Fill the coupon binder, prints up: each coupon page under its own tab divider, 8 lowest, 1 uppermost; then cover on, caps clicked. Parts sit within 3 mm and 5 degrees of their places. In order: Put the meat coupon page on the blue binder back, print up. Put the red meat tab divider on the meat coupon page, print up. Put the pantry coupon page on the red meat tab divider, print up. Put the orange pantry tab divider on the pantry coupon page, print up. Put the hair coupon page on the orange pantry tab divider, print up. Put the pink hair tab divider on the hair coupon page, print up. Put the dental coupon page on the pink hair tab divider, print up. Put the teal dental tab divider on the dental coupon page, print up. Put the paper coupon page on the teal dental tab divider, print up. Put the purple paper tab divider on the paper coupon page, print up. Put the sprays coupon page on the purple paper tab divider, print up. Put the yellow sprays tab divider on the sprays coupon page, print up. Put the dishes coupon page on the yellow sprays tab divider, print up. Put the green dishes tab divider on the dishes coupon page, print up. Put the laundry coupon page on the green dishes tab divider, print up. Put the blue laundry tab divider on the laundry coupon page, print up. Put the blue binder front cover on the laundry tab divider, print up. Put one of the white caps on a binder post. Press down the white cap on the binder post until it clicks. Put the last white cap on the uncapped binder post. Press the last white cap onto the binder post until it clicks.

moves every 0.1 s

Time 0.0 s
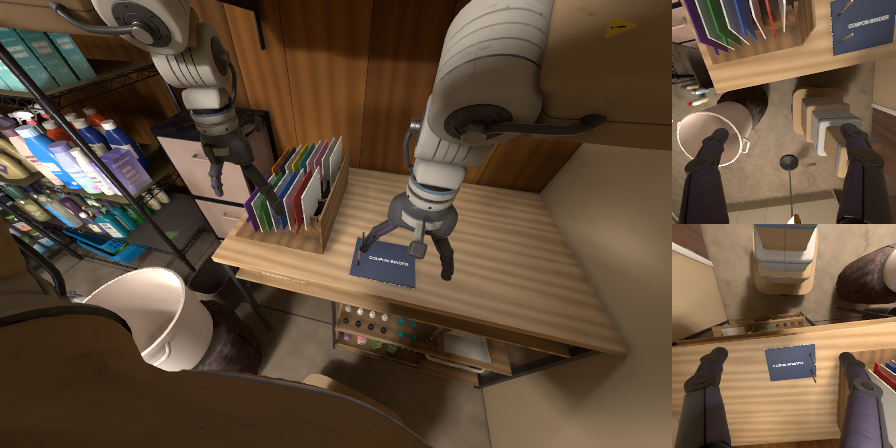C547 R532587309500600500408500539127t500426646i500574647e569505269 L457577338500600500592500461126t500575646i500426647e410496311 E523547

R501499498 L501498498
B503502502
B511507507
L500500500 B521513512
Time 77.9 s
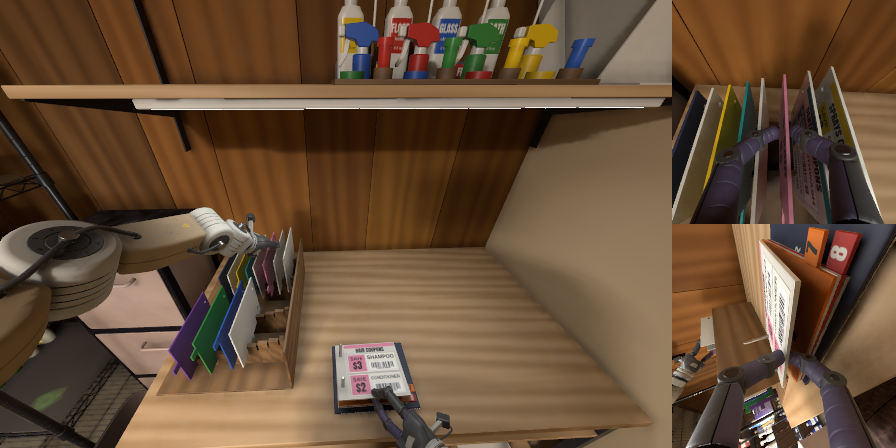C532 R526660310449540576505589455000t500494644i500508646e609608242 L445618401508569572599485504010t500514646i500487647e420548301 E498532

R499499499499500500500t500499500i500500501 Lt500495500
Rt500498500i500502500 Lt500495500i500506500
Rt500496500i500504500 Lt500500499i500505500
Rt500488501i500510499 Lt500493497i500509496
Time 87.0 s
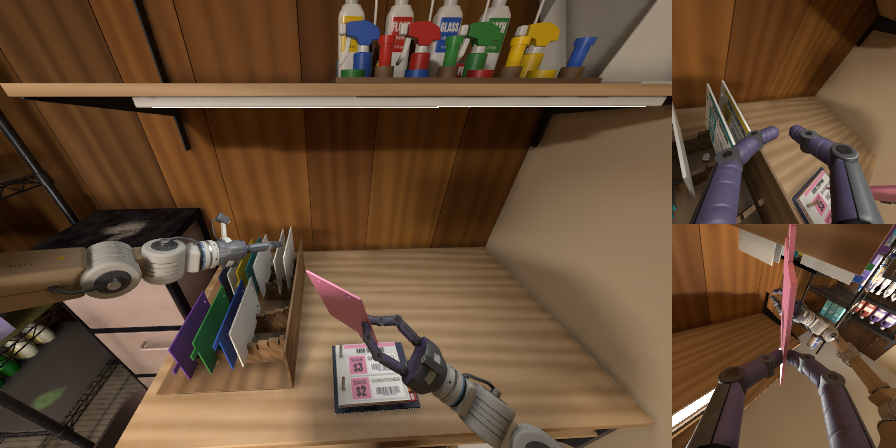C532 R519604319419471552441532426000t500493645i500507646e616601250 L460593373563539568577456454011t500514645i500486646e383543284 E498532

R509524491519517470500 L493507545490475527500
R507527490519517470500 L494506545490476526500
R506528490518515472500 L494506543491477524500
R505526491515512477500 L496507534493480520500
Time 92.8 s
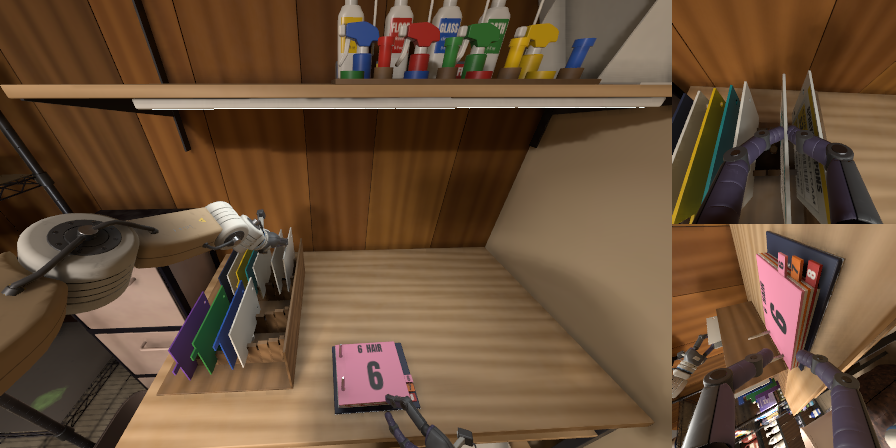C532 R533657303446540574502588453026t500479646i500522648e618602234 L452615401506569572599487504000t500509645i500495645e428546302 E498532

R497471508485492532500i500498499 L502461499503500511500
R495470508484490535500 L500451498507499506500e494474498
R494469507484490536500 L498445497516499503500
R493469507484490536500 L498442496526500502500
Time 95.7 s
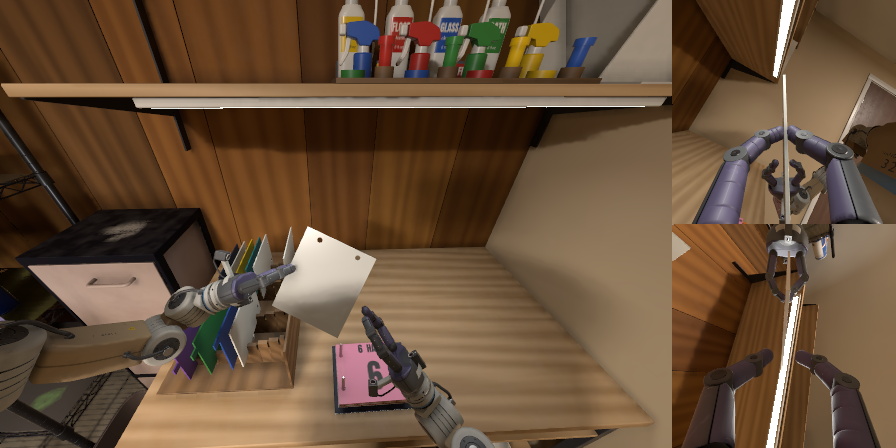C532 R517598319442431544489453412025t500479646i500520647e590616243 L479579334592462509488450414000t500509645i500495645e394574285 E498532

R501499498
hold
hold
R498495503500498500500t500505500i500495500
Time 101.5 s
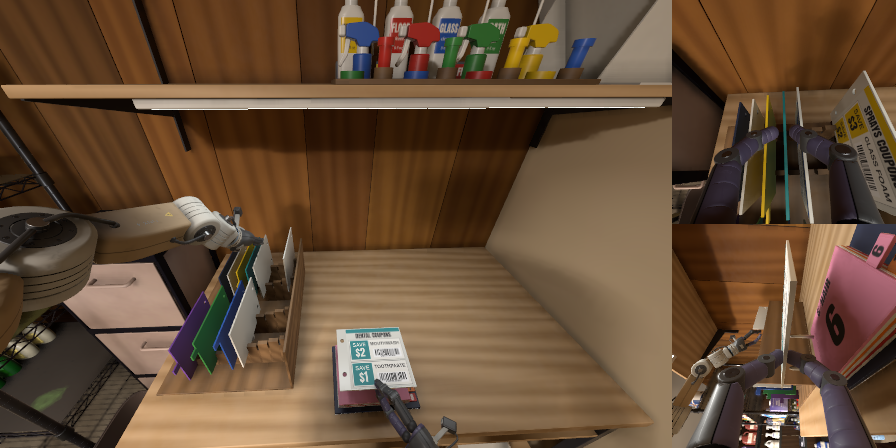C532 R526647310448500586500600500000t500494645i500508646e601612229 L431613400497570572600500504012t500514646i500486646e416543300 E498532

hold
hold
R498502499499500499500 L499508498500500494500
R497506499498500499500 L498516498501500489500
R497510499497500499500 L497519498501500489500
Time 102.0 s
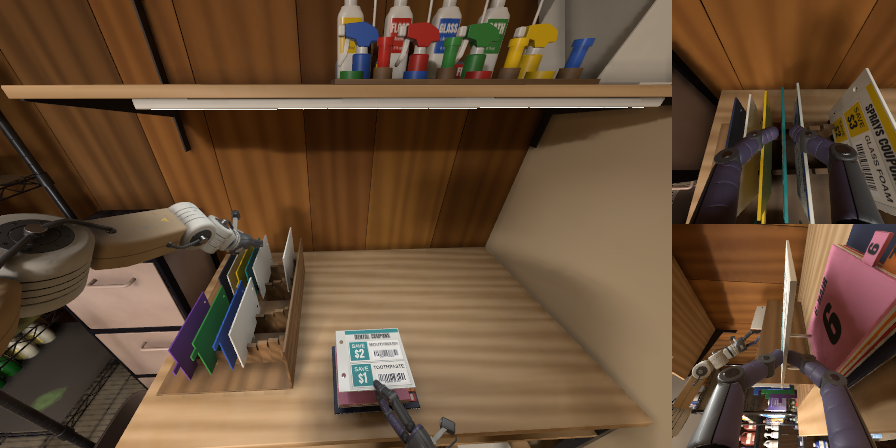C532 R525649310448502586501600498000t500494645i500508646e601613229 L431617400502569572600493504012t500514646i500486646e413546300 E498532

R499512499497500499500 L497516498501500493500
R500513499496500499500 L497510498
R501513500494500500500 L498505498500500499500
R501509500491500500500 L498503498
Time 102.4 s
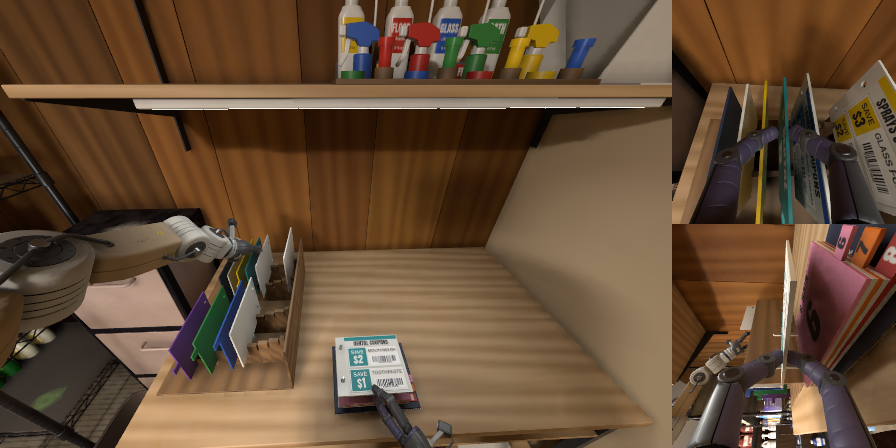C532 R525655310448508585502600492000t500494645i500508646e600613229 L430622400507569572599486504012t500514646i500486646e412551299 E498532

R500505500489500499500 L499503499
R500503500485500499500
R500501501483500499500
R500499501482499499500 Li500499501
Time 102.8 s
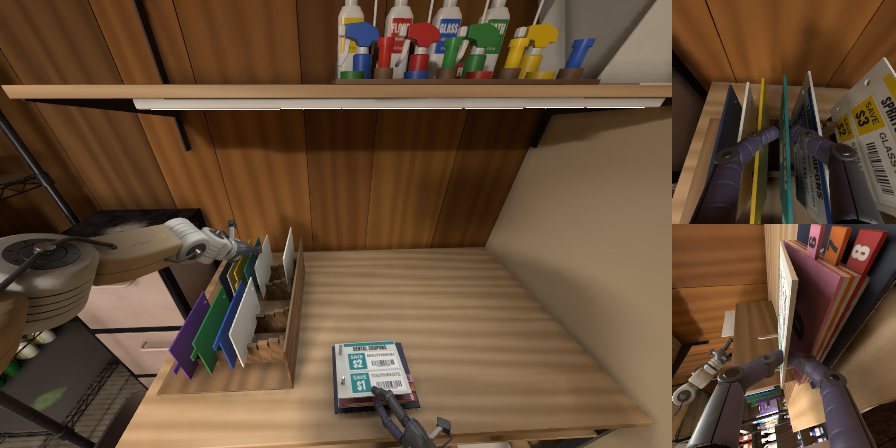C532 R525657310449526582503596471000t500494645i500508646e604611231 L430623400507569572599486504011t500514646i500487646e412552300 E498532

R500499500482499499500t500525484i500462472
R500499500488500499500
hold
hold
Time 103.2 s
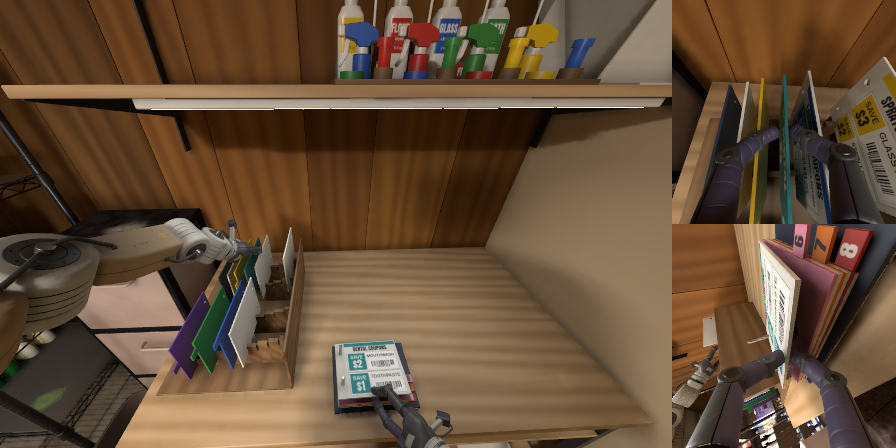C532 R525658311449540576504589455000t500495644i500508646e608609233 L430623400507569572599486504011t500514646i500487646e412552300 E498532

Li500498501
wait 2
R499499499 Li500498501
R499500499
Rt500524486i500461471
hold
Li500498500
hold
Rt500513494i500478488 Lt500495500i500505500
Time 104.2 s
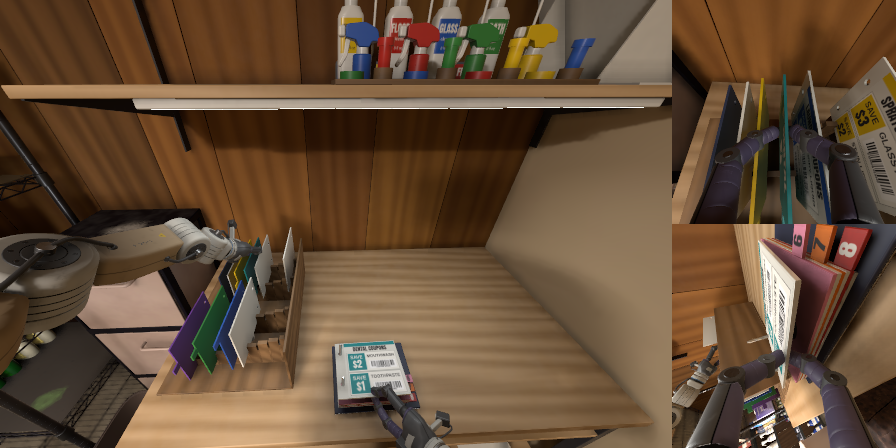C532 R525658311449540576504589455000t500495644i500508646e607609233 L430623400507569572599486504011t500514646i500487646e412552300 E498532

R499498500t500500499i500499500
Rt500498500i500502500 Lt500495500
Rt500496500i500503500 Lt500495500i500506500
Rt500489501i500509499 Lt500498499i500502499
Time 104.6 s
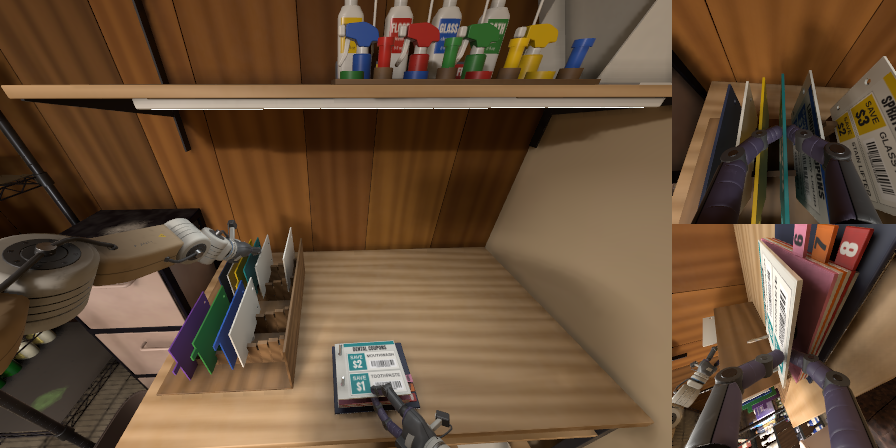C532 R525658311449540576504589455003t500492644i500511647e608609234 L430623400507569572599486504002t500510647i500491647e412552300 E498532

Rt500486501i500511499 Lt500489494i500517491
Rt500490501i500509500 Lt500479487i500531480
Lt500472482i500539471
Li500537473
Ri500506502
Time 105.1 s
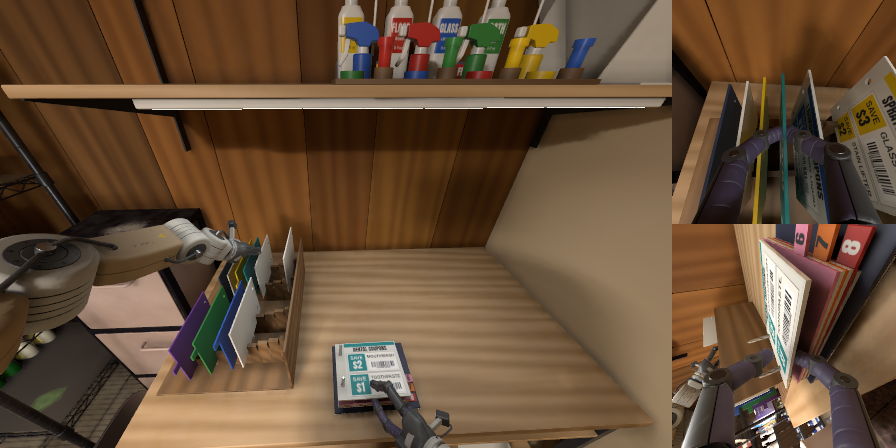C532 R525658311449540576504589455021t500480646i500517646e608609233 L430624400507569572599486504000t500507645i500494646e412552299 E498532

Ri500507502
R500499500
R508497491i500507502
R523495476i500508502
R525489474497498507500 L501493498500500503500
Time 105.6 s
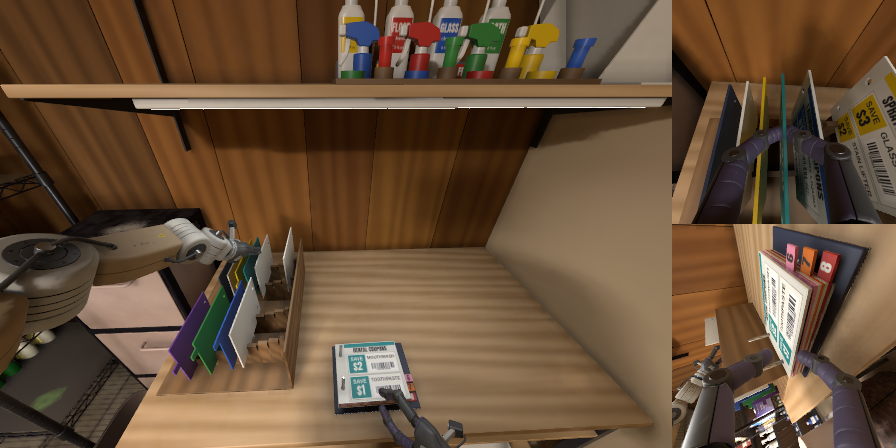C532 R530657306449541576504589455027t500480646i500523647e612607230 L430624400507569572599486504000t500507645i500494645e412552299 E498532

R512480489491495520500i500499500 L503483498500500510500
R501474503487492530500i500496499 L504469497501500512500
R497472509485491534500 L503458495503500508500
R495470508484490535500i500497499 L500452489509500504500e475473492
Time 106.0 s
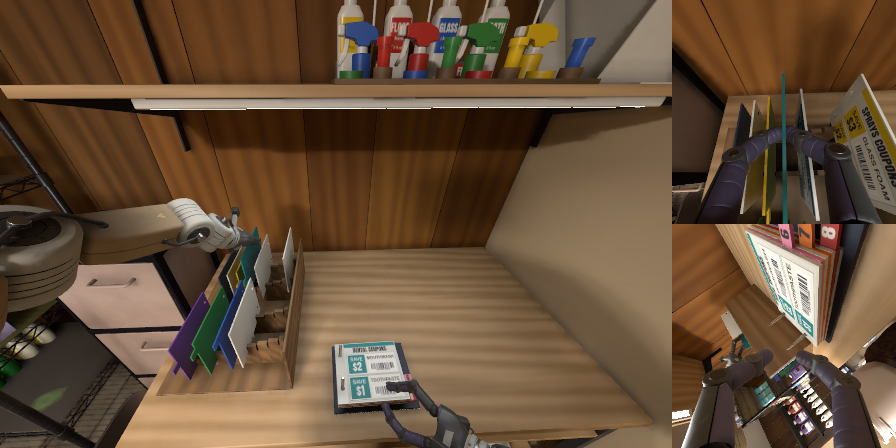C532 R531645305426526562473573437026t500480646i500521647e622598235 L431609399497566575600500504000t500507645i500493646e412542299 E498532

R494469507483489536500 L499450480518500502500e459478484
R493470506484490535500 L500450474524500501500e457485480
R494471507484490535500 L500451472526500501500e464489480
R494470508483490536500 L504452470526502499500e469490480
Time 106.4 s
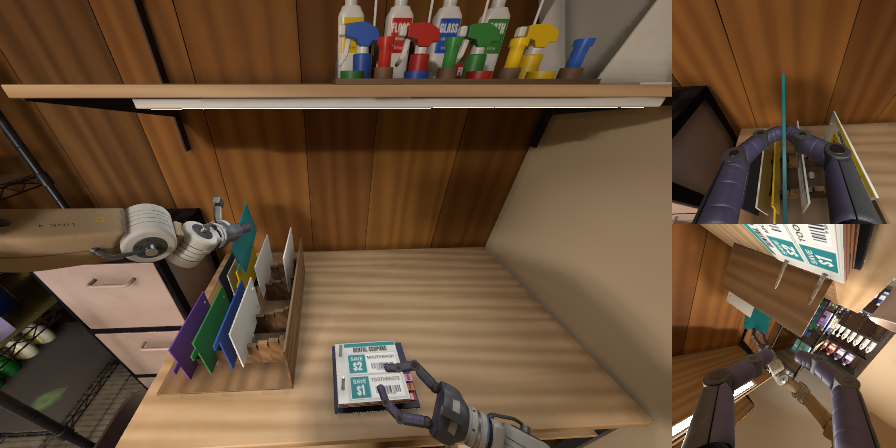C532 R528632308412495547455535418025t500480646i500521646e623598241 L432587389496537593600501504000t500507645i500493646e395534292 E498532

R494471507484490536500 L509457468524507496500
R493470507484490536500 L514468465519513491500e471500479
R492470506484490536500 L520483463511521485500e467518476
R492471506484491535500 L525494465506527483500e467532475
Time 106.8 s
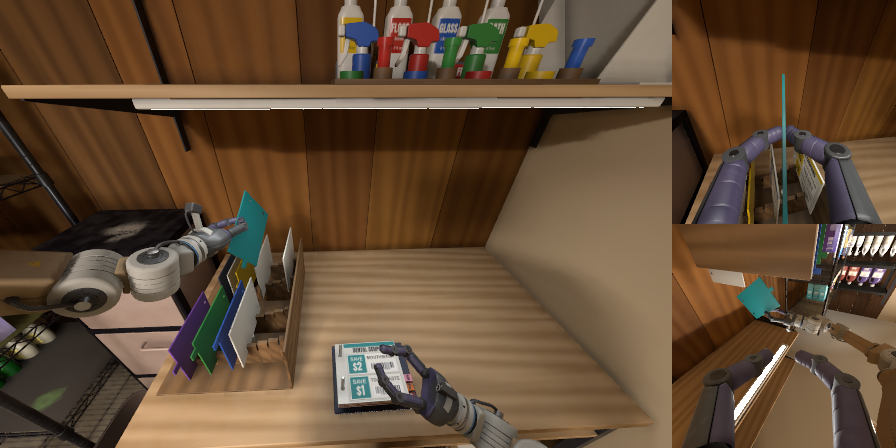C532 R526620311416463540459495409025t500480646i500521646e611606242 L438577376517517597598488485000t500507645i500493645e382534282 E498532

R492471506484491535500 L528498467504530482500e475532478
R489468508484491534500 L530500466503531482500e482529482
R485465511486492530500 L530502467502531483500e490526488
R483466513490495522500 L531503468502531483500
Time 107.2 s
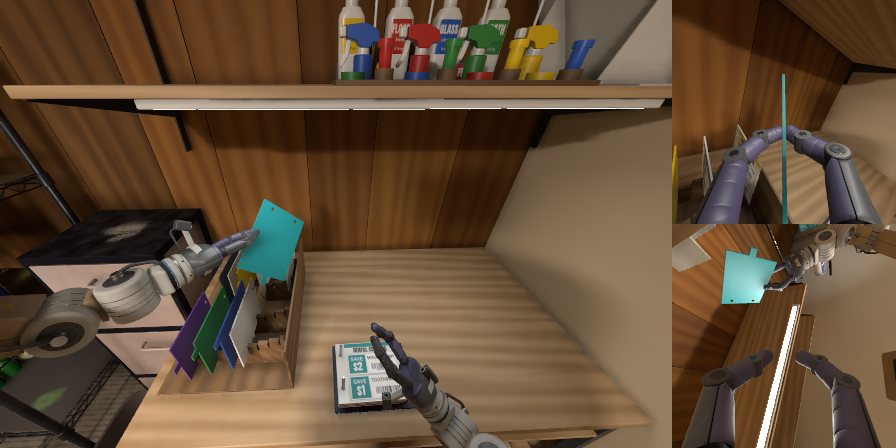C532 R521605317438434542486456411025t500480646i500521646e594615240 L454577360563502578573464442000t500507645i500493645e374547274 E498532

R484473511495498511500 L531503468501531483500
R490483508 L532504468501532483500
R496492503500500501500 L534504467501532482500
L534504468501531483500
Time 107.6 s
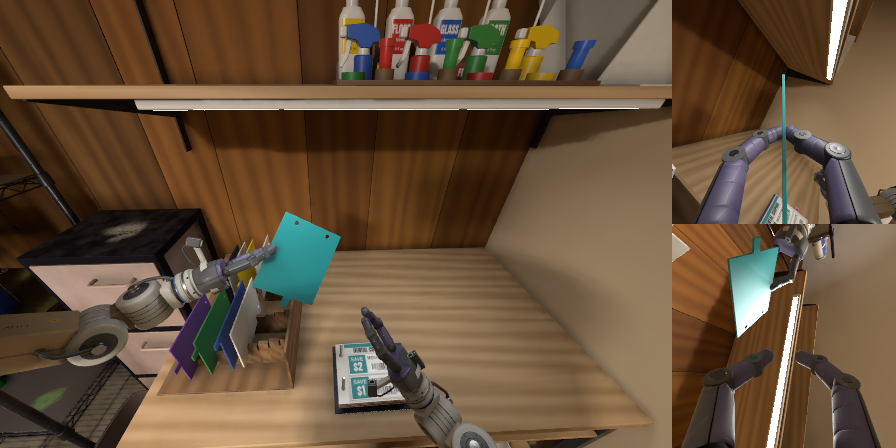C532 R517599320442431544490453412025t500480646i500521646e588617241 L468578346589481542529451418000t500507645i500493645e378557278 E498532

L533504468501530483500
L529503472501527485500
L523502478501520489500
L514501485500512493500
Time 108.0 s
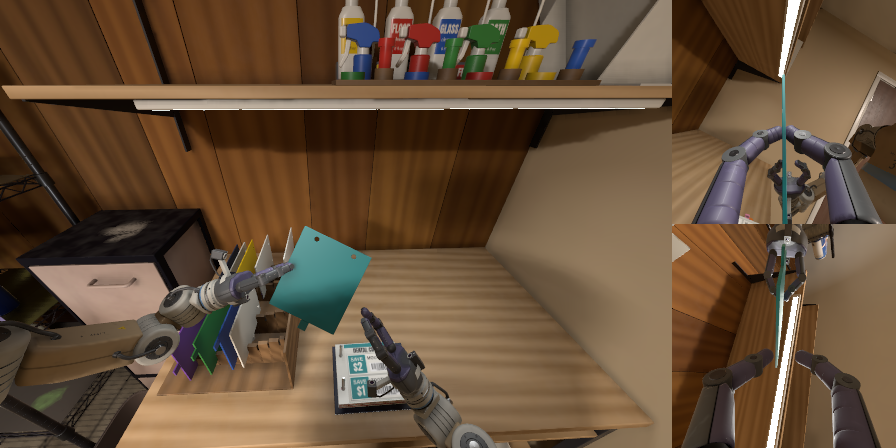C532 R517599319442431544489453412025t500480646i500521646e588617241 L478580336593465512493450414000t500507645i500493646e391573283 E498532

L506500492
hold
hold
hold
hold
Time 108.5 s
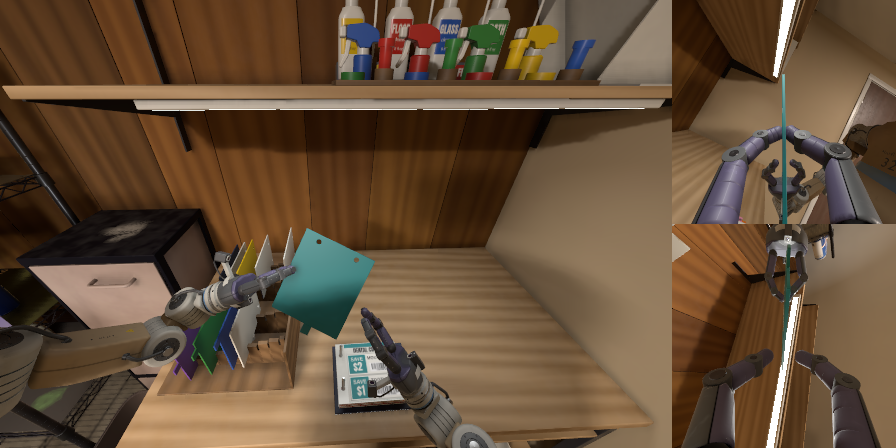C532 R517599319442431544489453412025t500480646i500521646e588617241 L479580334592462509488450414000t500507645i500493646e393575284 E498532

R501498499 L501498499
L502498499
R502498499
L501498499
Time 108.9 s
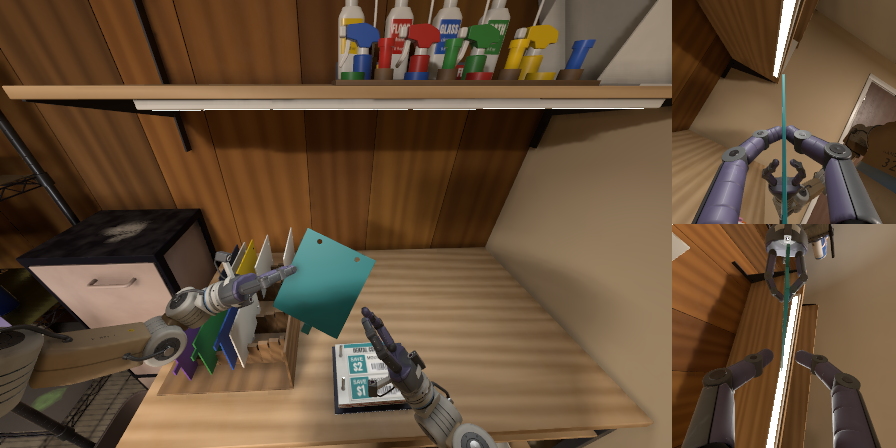C532 R517599319442431544489453412025t500480646i500521646e588617241 L479580334592462509488450414000t500507645i500493646e393575284 E498532

hold
R500499499
hold
Rt500504500i500495500
R498496501499499499500
R494492503499499498500t500504500
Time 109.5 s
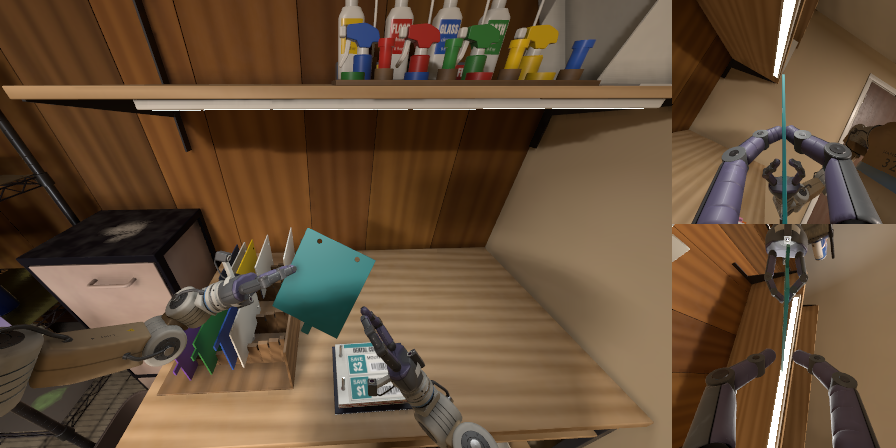C532 R516598320441432544490453413018t500483646i500517646e588617241 L479580335592462509488450414000t500507645i500493646e393575284 E498532

R490487507t500504500i500495500
R487483509t500504500i500495500 Lt500475485i500537473
R489485507t500504500i500495500
R493489504t500504500i500495500
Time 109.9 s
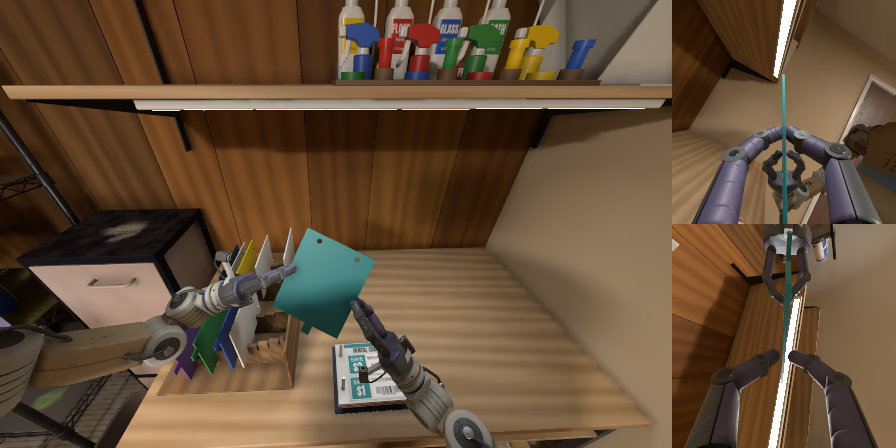C532 R512593323441432544489453413010t500487646i500513647e587617244 L479580335592462509488450414000t500507645i500494645e393575284 E498532

R497494502t500504500i500495500
Rt500504500i500495500
Rt500504500i500495500
Rt500501500i500498499
Rt500510495i500483491
Rt500520488i500469480
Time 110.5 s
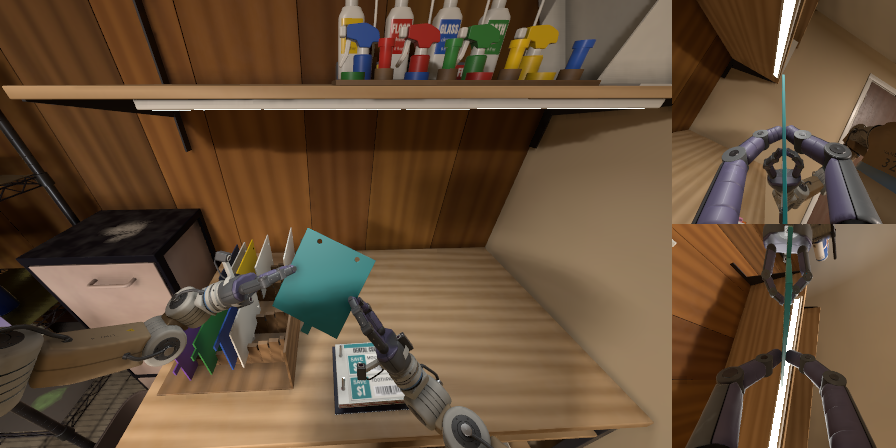C532 R511592324441433544489453413000t500492645i500507646e586617245 L479580334592462509488450414000t500507645i500494646e393575284 E498532

Rt500527482i500461471 Lt500480489i500530481
Rt500526483i500463472 Lt500493497i500511495
Ri500462473 Lt500501500i500499500
Rt500525484 Lt500503500i500497500
Lt500504500i500496500
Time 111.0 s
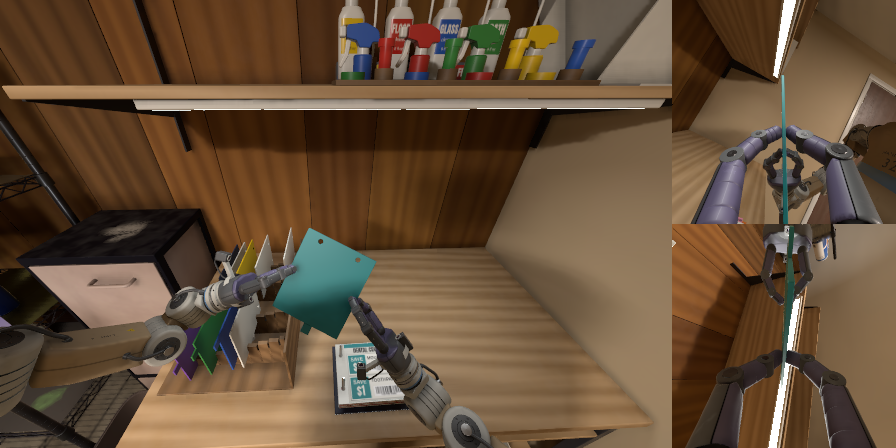C532 R511592324441433544489453413000t500493645i500507646e586617245 L479580334592462509488450414003t500510645i500491646e393575284 E498532

hold
Lt500501500
hold
hold
L500499498
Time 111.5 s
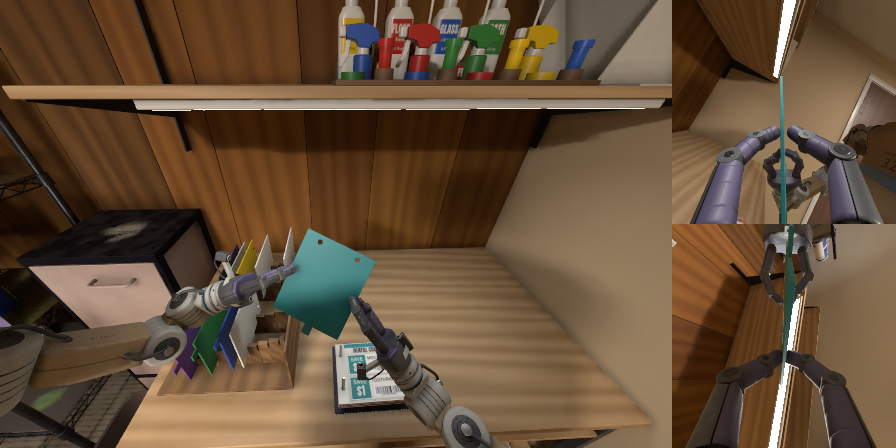C532 R511592324441433544489453413000t500493645i500507646e586617245 L479580334592462509488450414007t500512645i500488646e393575284 E498532

L498500498
L490503498
R501499498500500499500 L480507497500500502500
R502501498503503494500 L471511498496495509500
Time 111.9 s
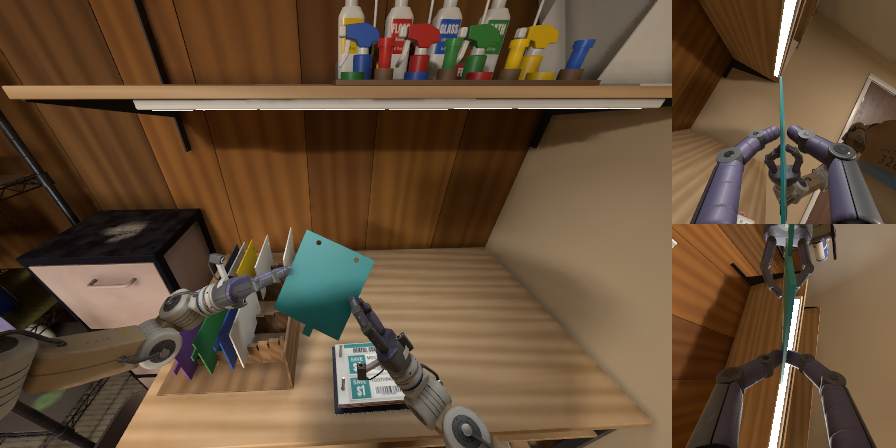C532 R511592324440433544489453413000t500493644i500507646e586617245 L475582334593463509489450414007t500512645i500488646e391576282 E498532

R505504497508507488500 L468513501490490518500t500501500i500499500
R508507495513511481500 L472511504487485524500t500502500
R511511494517514474500 L478510506485483528500i500498500e462441475
R513512493518516471500 L483510506484483530500e469453470
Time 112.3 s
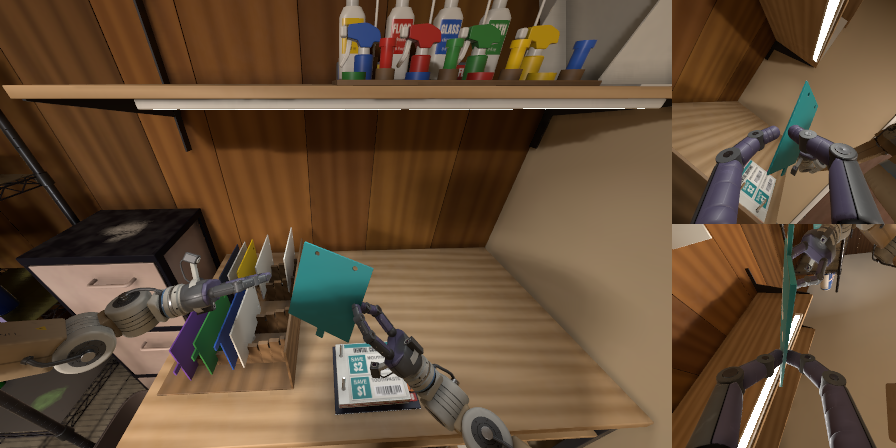C532 R514596323429444543465475410000t500493644i500507646e598613246 L463588337595497532524437426009t500513645i500487646e375555274 E498532

R512512493519516471500 L485510504484483530500t500501501e479463474
R511514493519516470500 L484510505484483531500e490468484
R511515493519516470500 L484511506484483531500e500468498
R510518492519516471500 L484511507483483531500
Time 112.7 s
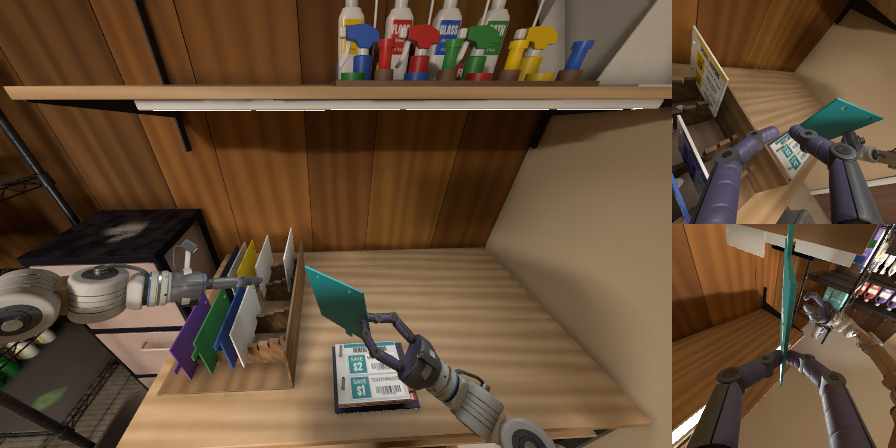C532 R518603320420466549443521421000t500493644i500507646e611606245 L455595341574545549567443452011t500514646i500486646e369541266 E498532

R509521492519516471500 L485510508484483531500
R509526490519517470500 L484511509484482531500
R509529489519517470500 L485511509483481531500
R508532489519517470500 L485513510483481531500
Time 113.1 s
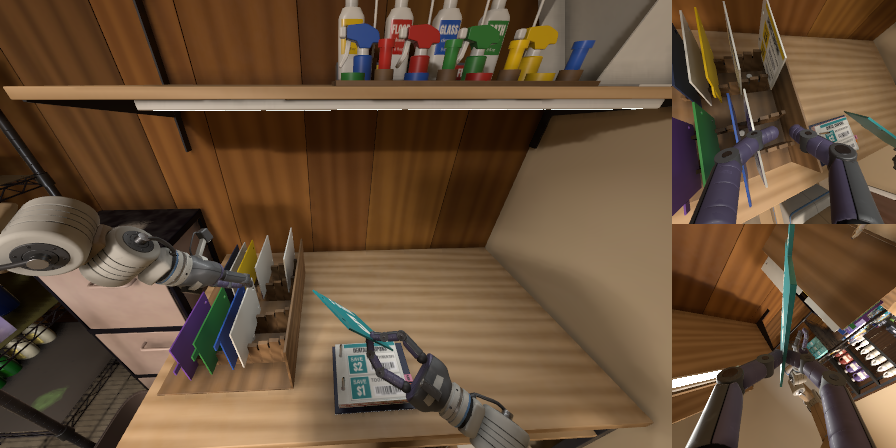C532 R522615317422486562446566447000t500493644i500507646e617603239 L447601345533581548594471484011t500514646i500486646e383524279 E498532

R506534489519516470500 L487515509485483529500e574473540
R505536488519516470500 L492519505490488520500
R505538487519517470500 L497521501495494510500
R504539487519517470500 L499515498
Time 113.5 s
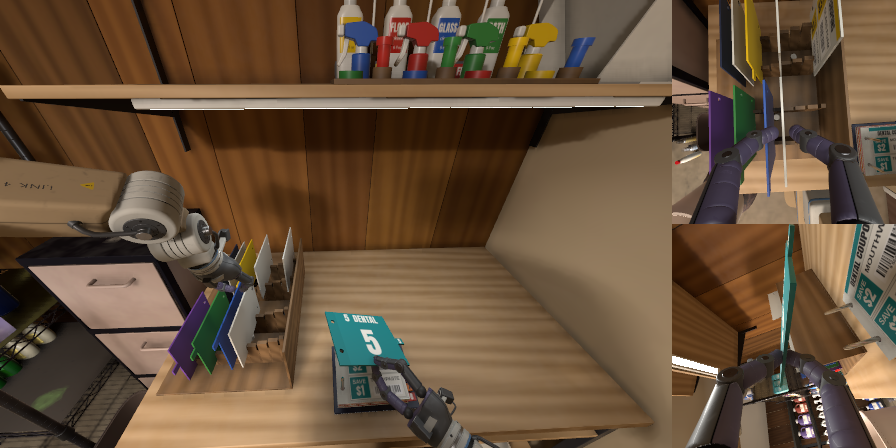C532 R524631313436498577473594480000t500493644i500507646e611607230 L441608347500592538600499503011t500514646i500486646e403518291 E498532

R503538488517515473500 L499506498
R502532492511510482500 L500501499500499500500
R501525497505505492500
R501514499502501497500
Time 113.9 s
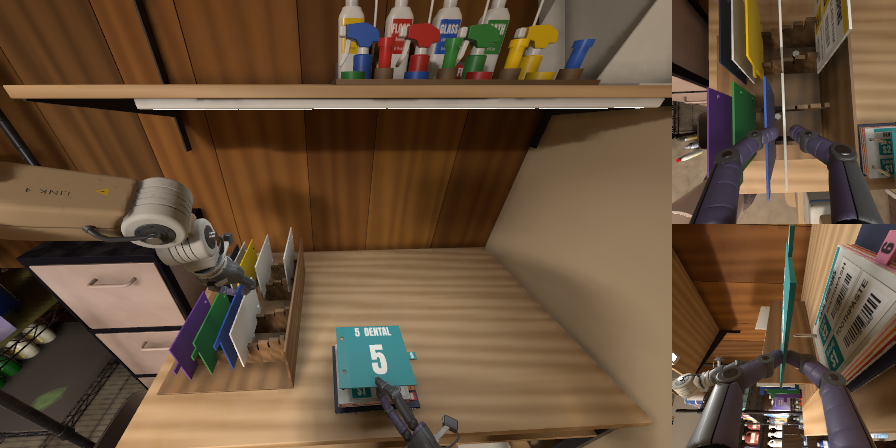C532 R526645310448500585499600499000t500493644i500507646e601612225 L441610347499593538600500504011t500514646i500486646e405519292 E498532

hold
R500499499500500500500
hold
hold
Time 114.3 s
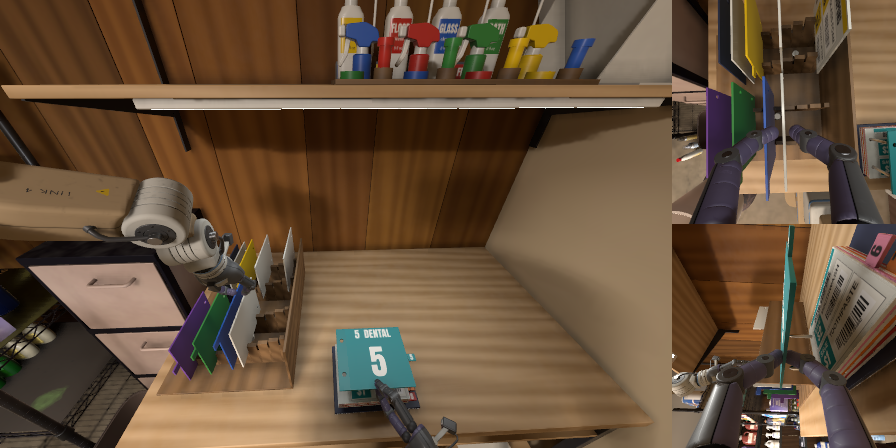C532 R526647310448500586500600500000t500493644i500507646e600613225 L441610347499593538600500504011t500514646i500486646e405519292 E498532

hold
L499499499
hold
hold
hold
